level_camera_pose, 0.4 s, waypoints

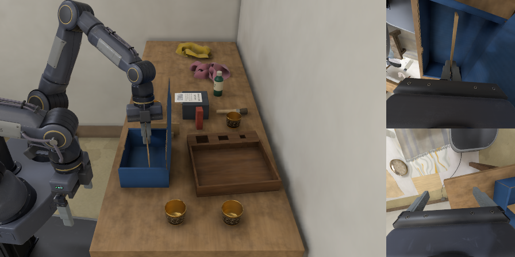R -271 621 552, 0 100 0, 11 0 99, 110. L -140 659 857, 4 97 -26, 98 0 18, 2. Base. Camera 772, 1 58 81, 100 -2 0
R432655388500600500511500599110 L465665464504597474598500518002 B500500500

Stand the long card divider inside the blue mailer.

L465680464505597474598500518000
